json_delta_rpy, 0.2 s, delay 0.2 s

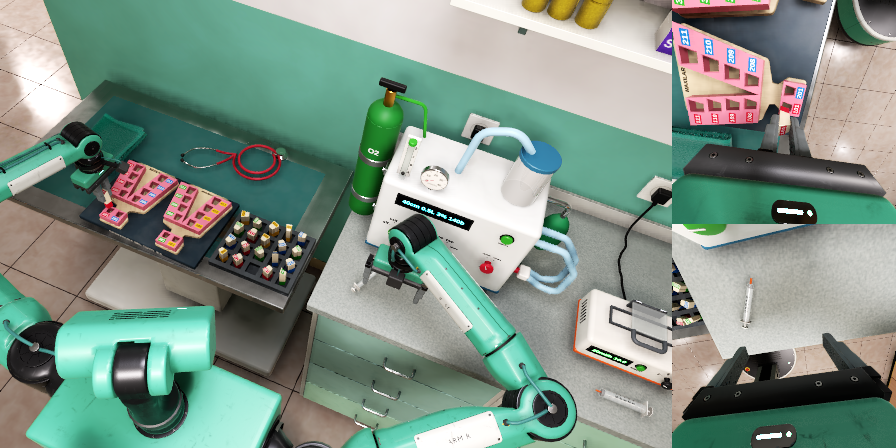R 512 -263 257, 0 0 -100, 0 -100 0, 110. L 539 552 109, -1 0 -100, -100 4 0, 15. Camera -79 -243 1248, 57 13 -81, 36 -93 11

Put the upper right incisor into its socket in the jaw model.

{"left": {"position": {"x": -0.9, "y": -0.3, "z": -0.7}, "rotation": {"roll": 0.2, "pitch": 0.1, "yaw": 0.0}, "grip": 0.11}}
